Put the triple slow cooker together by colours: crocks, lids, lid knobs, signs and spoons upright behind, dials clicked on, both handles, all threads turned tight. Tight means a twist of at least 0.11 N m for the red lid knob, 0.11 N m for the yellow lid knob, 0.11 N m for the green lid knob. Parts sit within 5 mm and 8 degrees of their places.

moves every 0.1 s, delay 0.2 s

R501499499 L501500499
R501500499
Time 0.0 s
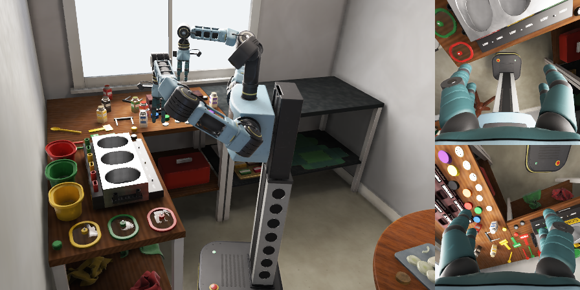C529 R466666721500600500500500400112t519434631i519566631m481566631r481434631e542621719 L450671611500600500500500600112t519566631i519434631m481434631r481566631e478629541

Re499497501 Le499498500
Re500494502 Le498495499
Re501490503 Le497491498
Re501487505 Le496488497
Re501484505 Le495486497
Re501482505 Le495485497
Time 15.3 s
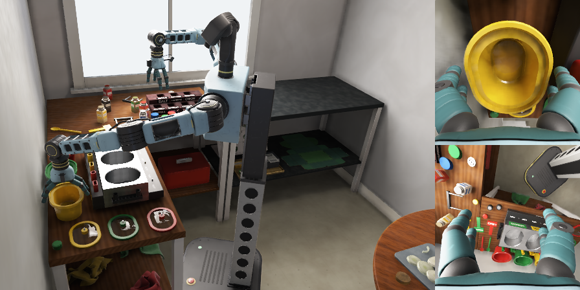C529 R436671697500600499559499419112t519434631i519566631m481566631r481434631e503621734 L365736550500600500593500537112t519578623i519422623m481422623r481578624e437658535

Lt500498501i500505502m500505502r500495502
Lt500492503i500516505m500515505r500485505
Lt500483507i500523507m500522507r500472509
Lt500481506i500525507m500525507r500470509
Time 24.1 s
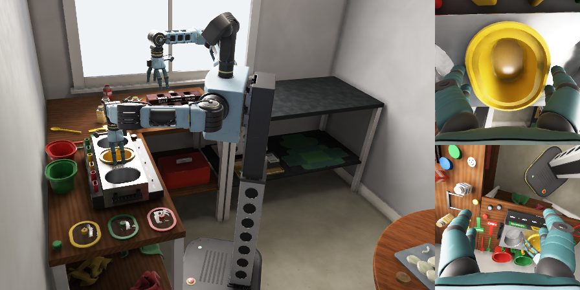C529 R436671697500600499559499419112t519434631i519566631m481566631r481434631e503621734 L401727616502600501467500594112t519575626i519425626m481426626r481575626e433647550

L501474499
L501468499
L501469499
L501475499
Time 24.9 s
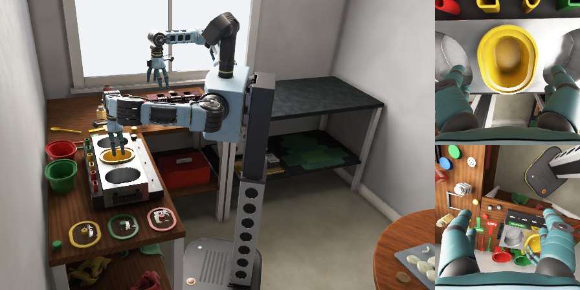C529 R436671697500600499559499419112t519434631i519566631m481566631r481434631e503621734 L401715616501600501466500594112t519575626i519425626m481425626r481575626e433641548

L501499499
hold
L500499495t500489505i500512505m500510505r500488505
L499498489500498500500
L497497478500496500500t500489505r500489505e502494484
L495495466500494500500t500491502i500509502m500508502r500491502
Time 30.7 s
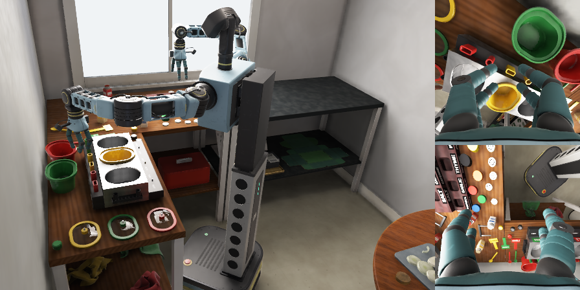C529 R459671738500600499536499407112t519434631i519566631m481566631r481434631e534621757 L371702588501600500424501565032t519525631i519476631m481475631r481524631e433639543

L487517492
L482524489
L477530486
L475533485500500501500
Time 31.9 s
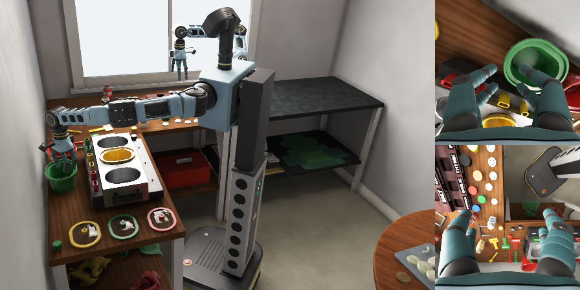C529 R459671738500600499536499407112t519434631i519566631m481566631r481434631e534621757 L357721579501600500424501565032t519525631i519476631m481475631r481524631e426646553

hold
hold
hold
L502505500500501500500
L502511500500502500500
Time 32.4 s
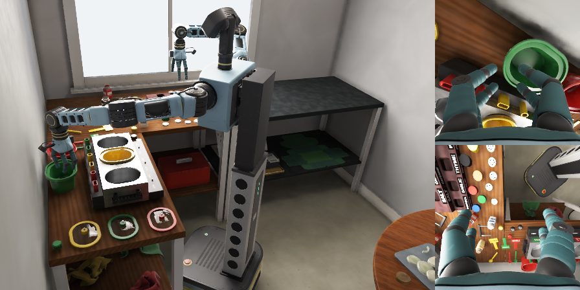C529 R459671738500600499536499407112t519434631i519566631m481566631r481434631e534621757 L356721579500600500424500565032t519525631i519476631m481475631r481524631e426646553

L503519500500503500500
L503524500
L503524500500502500500
L503522499
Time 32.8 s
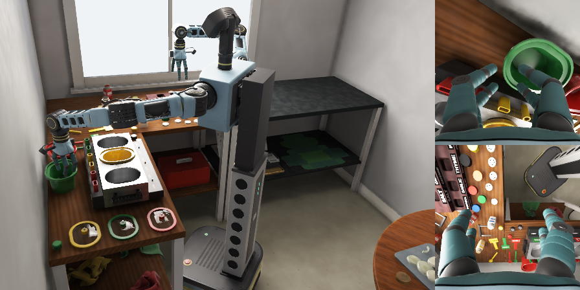C529 R459671738500600499536499407112t519434631i519566631m481566631r481434631e534621757 L357725579500600500426500567032t519525631i519476631m481475631r481524631e426647553

L502518500
L502514500
L501509500
hold
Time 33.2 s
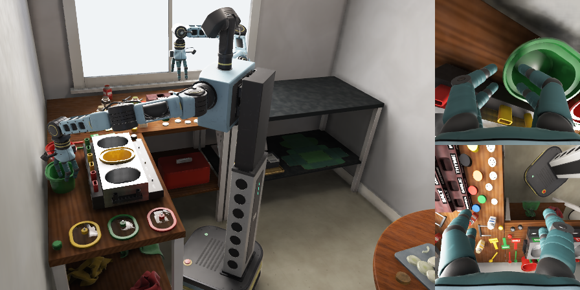C529 R459671738500600499536499407112t519434631i519566631m481566631r481434631e534621757 L357733579500600500426500568032t519525631i519476631m481475631r481524631e425651555

hold
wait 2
Lt500494500i500506500m500505500r500494500
hold
Lt500494500m500505500
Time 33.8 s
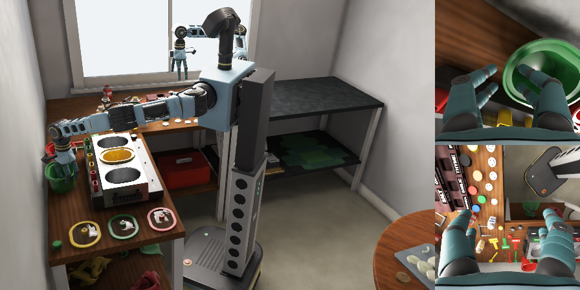C529 R459671738500600499536499407112t519434631i519566631m481566631r481434631e534621757 L357734579500600500426500568032t519525631i519476631m481475631r481524631e425652555

Lt500494500i500506500m500505500r500494500
Lt500499500i500506500m500505500r500494500
Lm500505500r500499500
Li500506500m500505500
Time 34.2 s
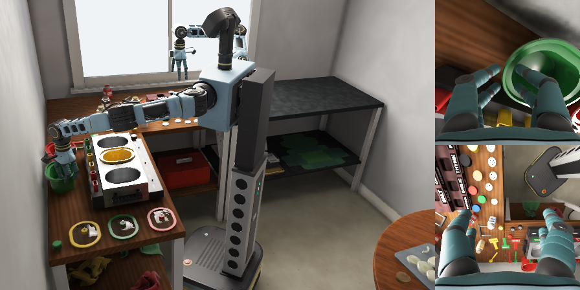C529 R459671738500600499536499407112t519434631i519566631m481566631r481434631e534621757 L357734579500600500426500568021t519519632i519482631m481480631r481519631e425652556

Li500506500m500505500
Li500506500m500505500
Li500500499m500505500
Lm500505500
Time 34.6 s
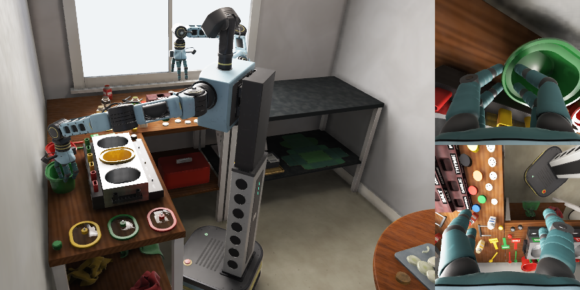C529 R459671738500600499536499407112t519434631i519566631m481566631r481434631e534621757 L357734579500600500426500568015t519519632i519488632m481487631r481519632e425652555

Lt500495498i500508497m500505498r500492497
Lt500489496i500518493m500513494r500483494
Lt500483493i500525488m500522488r500475489
L504499497t500483493i500525487m500523487r500474488
L508498493t500485494
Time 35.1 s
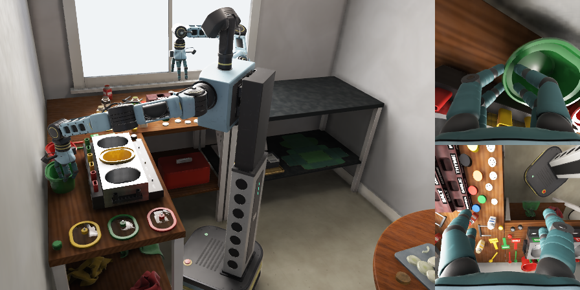C529 R459671738500600499536499407112t519434631i519566631m481566631r481434631e534621757 L357734579500600500426500568010t519517630i519490631m481490631r481517631e425652555

L514499487r500478490
L520499481i500525486r500481492
L523500479
L521500481r500480490
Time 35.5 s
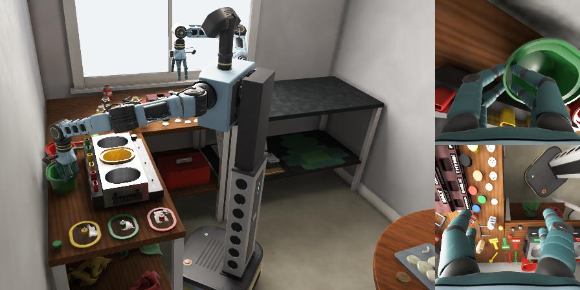C529 R459671739500600499536499407112t519434631i519566631m481566631r481434631e534621757 L360734577499600501426499568006t518513629i519490631m481490631r481514629e428650550

L516500487
L509501493499501499500
L505500497
hold
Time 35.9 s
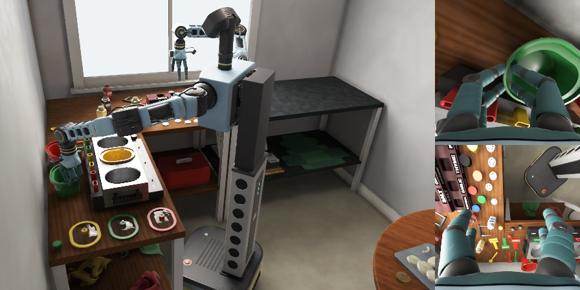C529 R459671738500600499536499407112t519434631i519566631m481566631r481434631e534621757 L365734572499600501426499568006t518513629i519490631m481491631r481514629e432650544

hold
hold
Lt500491497i500519491m500517492r500484494
Lt500497499i500507497m500506497r500495498
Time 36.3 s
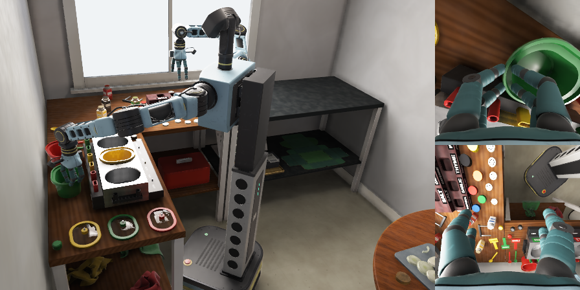C529 R459671738500600499536499407112t519434631i519566631m481566631r481434631e534621757 L366734572499600501427499568006t518513629i519490631m481491631r481514629e432650544

Lt500501500i500499500m500499500r500501500
Lt500504500i500497499m500497499r500504500
Lt500506500i500495499m500496499r500506500
Lt500512502i500486499m500487500r500512502
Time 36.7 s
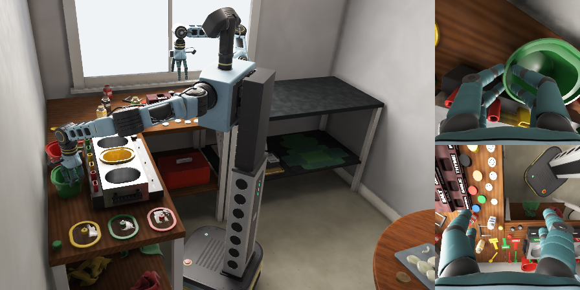C529 R459671738500600499536499407112t519434631i519566631m481566631r481434631e533621757 L366734572500600500427500568009t518514629i519488632m481488631r481514629e432650544

Lt500513502i500488500m500488500r500514502
Lt500508502i500492500m500491500r500512502
Lt500500501m500497500r500502501
Lr500497500
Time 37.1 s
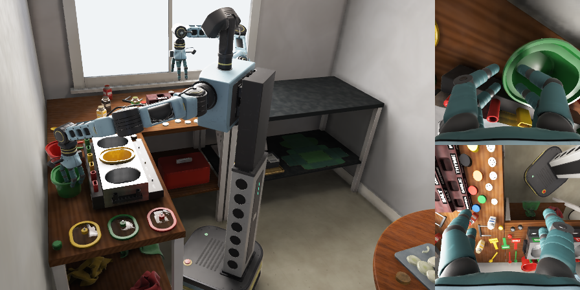C529 R459671738500600499536499407112t519434631i519566631m481566631r481434631e534621757 L366734572500600500427500568031t518525631i519478631m481478631r481525630e431650545

Lr500496500
hold
hold
L501492499
L501484499
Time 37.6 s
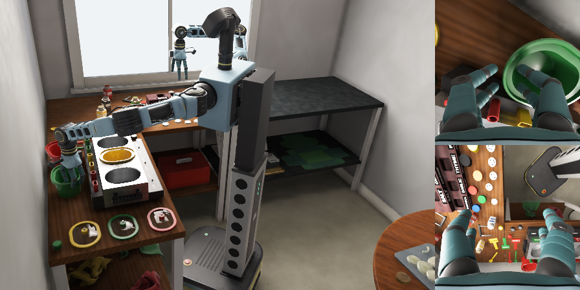C529 R459671738500600499536499407112t519434631i519566631m481566631r481434631e534621757 L366734572500600500427500568031t518524631i519477631m481477631r481524631e431650544

L501472499
L502466500e503488493
L501467500e503488495
L502473500
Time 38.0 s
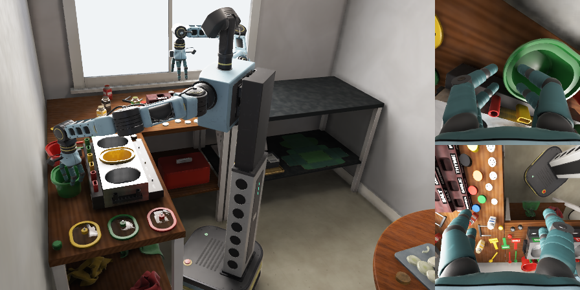C529 R459671738500600499536499407112t519434631i519566631m481566631r481434631e534621757 L366729572500600500427500568031t518524631i519477631m481477631r481524631e433647543

L501483500
hold
hold
hold
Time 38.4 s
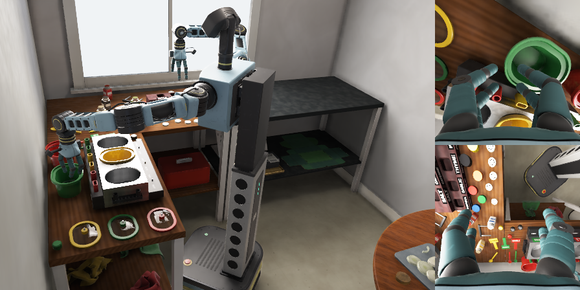C529 R459671738500600499536499407112t519434631i519566631m481566631r481434631e534621757 L366721572500600500427500568031t518524631i519477631m481477631r481524631e434645541

hold
Lt500512500i500488500m500488500r500512500
Lt500524500i500476500m500476500r500523500
Lt500534500i500466500m500465500r500534500
Lt500535498i500461497m500460497r500539497
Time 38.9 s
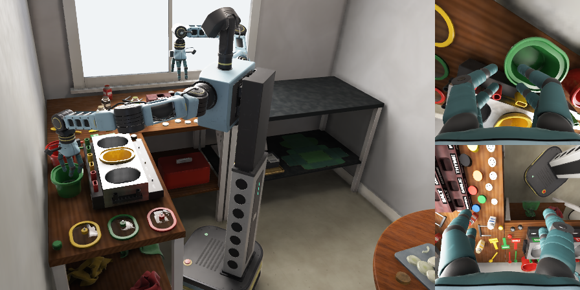C529 R459671738500600499536499407112t519434631i519566631m481566631r481434631e534621757 L366720572500600500427500568040t518529631i519472631m481472631r481528631e434645542

Lt500539488i500459488m500459488r500541488
Lt500538481i500459481m500459481r500541481
hold
hold
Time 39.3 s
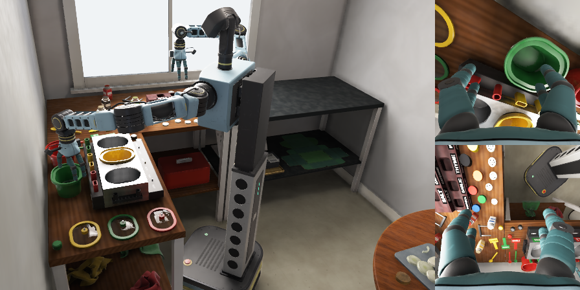C529 R459671738500600499536499407112t519434631i519566631m481566631r481434631e534621757 L366720572500600500427500568112t518567630i519435630m481434630r481565630e434645542

Lt500505496
L500500502500497500500t500487508i500511506m500512506r500488507
L498500505500493500500m500513508r500488508
L495501509500485500500t500487508r500488508
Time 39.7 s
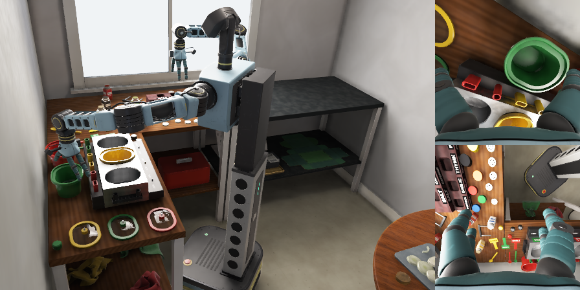C529 R459671738500600499536499407112t519434631i519566631m481566631r481434631e534621757 L366720572500600500427500568112t518594613i519406614m481406613r481594614e433645542

L492501512500477501500t500496502i500504502m500504502r500496502
L490502515500469501500t500498501i500504502m500504502r500497502
L488502516500462501500t501500500i500501501m500501500r500502499
L488503517500457500500t500495503i500509505m500508504r500494503
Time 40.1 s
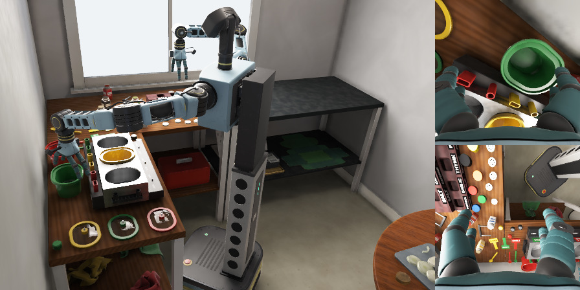C529 R459671738500600499536499407112t519434631i519566631m481566631r481434631e534621757 L364721574500600500418500558112t518580622i519418621m481418621r481582622e432645544

L488503517500455500500t500500501i500501501m500501501r500498501
L488503517500457500500t500494503i500510505m500509505r500492504
L489502517500462500500t500502499i500498499m500498500r500500499
L491502515500469500500m500498499r500501500e490500522
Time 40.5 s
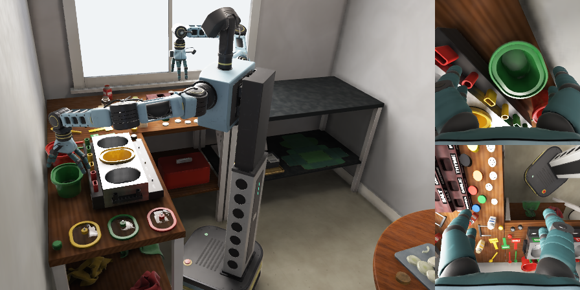C529 R459671738500600499536499407112t519434631i519566631m481566631r481434631e534621757 L359722580500600500401500510112t519578624i519423624m481422623r481579623e427646552

L493501512500478501500
L495500508500486501500
L497500505
hold
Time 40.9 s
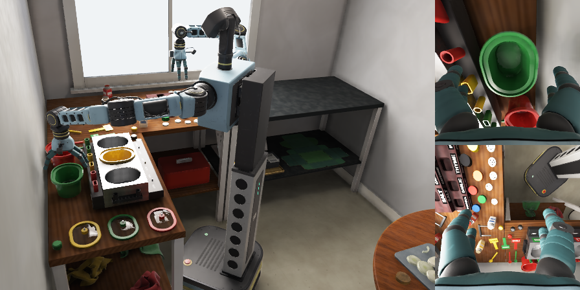C529 R459671738500600499536499407112t519434631i519566631m481566631r481434631e534621757 L355723584500600500403500477112t519579623i519422623m481421623r481579623e424646557

L501500500500499500500
hold
L502499500
hold
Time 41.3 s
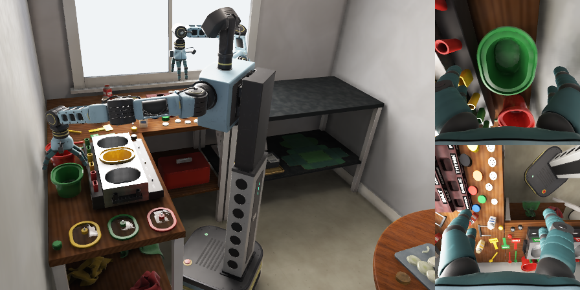C529 R459671738500600499536499407112t519434631i519566631m481566631r481434631e534621757 L355723585500600500404500472112t519579623i519421623m481421623r481579623e424647558

L501500500
L501505500
L501511500500499500500
L501519500
L501523500500498500500
L501524500
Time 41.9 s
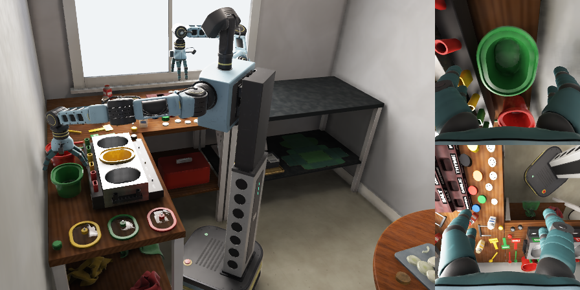C529 R459671738500600499536499407112t519434631i519566631m481566631r481434631e534621757 L355724585500600500404500472112t519579623i519421623m481421623r481579623e423647559

L501522500
L502518500
L501514500
hold
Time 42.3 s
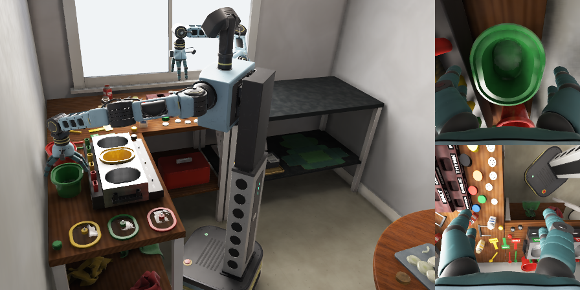C529 R459671738500600499536499407112t519434631i519566631m481566631r481434631e534621757 L355732585501600500404500471112t519579623i519421623m481421623r481579623e423651561

L501504500
hold
hold
hold
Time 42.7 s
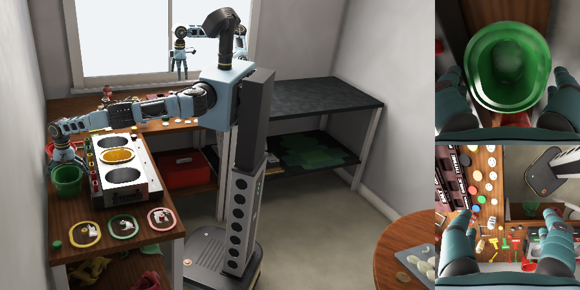C529 R459671738500600499536499407112t519434631i519566631m481566631r481434631e534621757 L354736585500600500404500471112t519579623i519421623m481421623r481579623e422653562

Lt500493504i500505504m500506504r500491505
Lt500487508i500511508m500512508r500485508
Li500512507
Lt500501500i500514505m500512505r500499500
Lt500497501i500508503m500506502r500494502
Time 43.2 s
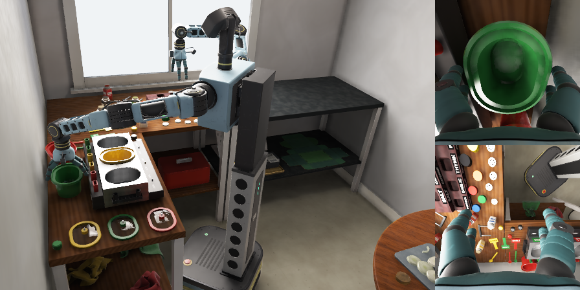C529 R459671738500600499536499407112t519434631i519566631m481566631r481434631e534621757 L354736585500600500404500471112t519573627i519426627m481426627r481573627e422653562

Lt500489503i500517506m500516505r500483506
Lt500480507i500524507m500523507r500470509
Lt500480506i500527507m500525507r500469508
L501499500m500526507r500471508
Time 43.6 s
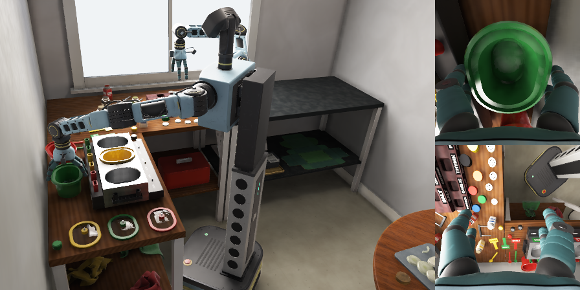C529 R459671738500600499536499407112t519434631i519566631m481566631r481434631e534621757 L355736585500600500404500471112t519573627i519428628m481428628r481574627e422653562

L502493500
L502484500i500528508
L502470500500501500500
L502456500500504501500
L502441500500510501500
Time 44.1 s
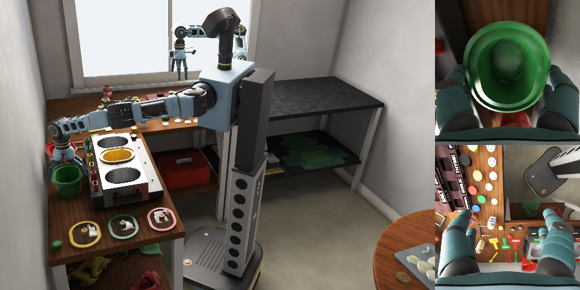C529 R459671738500600499536499407112t519434631i519566631m481566631r481434631e534621757 L354734585500600500404500471112t519570628i519428628m481428628r481571628e423651561

L503432502500517500500
L506430508500524500500
L511434516500529500500
L518447529500532500500
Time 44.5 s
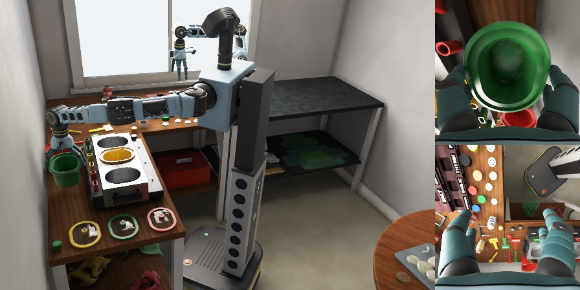C529 R459671738500600499536499407112t519434631i519566631m481566631r481434631e534621757 L354719585499600500402499479112t519570628i519428628m481428628r481571628e424645557

L524463540500533500500e500483504
L529479548500534499500
L531489551500534499500
L531495551500534499500
